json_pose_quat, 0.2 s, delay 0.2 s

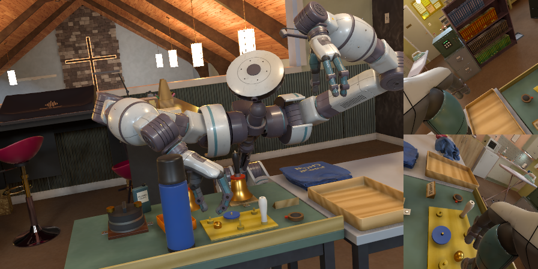R 807 -352 74, 0 2 -100, 54 84 2, 28, tips 21 34 153, 33 82 154, 9 83 154. L 718 59 343, 0 0 -100, -100 0 0, 119, tips 21 14 152, 30 -130 154, 6 -130 154. Base. Camera 1835 -536 483, -97 17 -19, 19 97 -11
{"right": {"position": [0.807, -0.352, 0.074], "rotation": [0.002, -0.281, -0.960, -0.009], "gripper": 0.028, "thumb": [0.021, 0.034, 0.153], "index": [0.033, 0.082, 0.154], "middle": [0.009, 0.083, 0.154]}, "left": {"position": [0.718, 0.059, 0.343], "rotation": [0.000, 0.707, -0.707, 0.000], "gripper": 0.119, "thumb": [0.021, 0.014, 0.152], "index": [0.030, -0.130, 0.154], "middle": [0.006, -0.130, 0.154]}, "base": [0.000, 0.000, 0.000]}

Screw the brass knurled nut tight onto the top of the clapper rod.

{"right": {"position": [0.809, -0.352, 0.061], "rotation": [-0.002, -0.279, -0.960, -0.007], "thumb": [0.022, 0.034, 0.153], "middle": [0.009, 0.082, 0.154]}, "left": {"position": [0.718, 0.060, 0.343]}}
